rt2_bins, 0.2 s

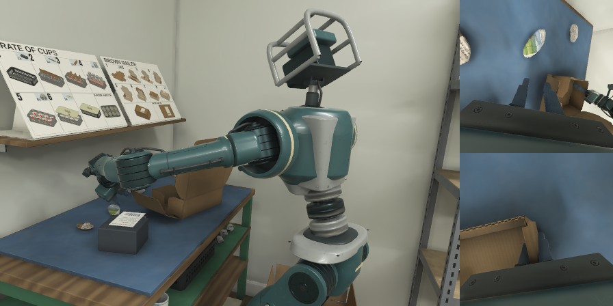R 608 -119 35, 32 2 -95, 8 -100 0, 9. L 581 298 107, 38 -56 -74, 5 -78 62, 30. Base. Camera -435 928 518, 63 -75 -19, -76 -65 6

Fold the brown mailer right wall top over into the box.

0 128 128 128 128 128 128 237 128 128 128 128 128 128 186 128 128 128
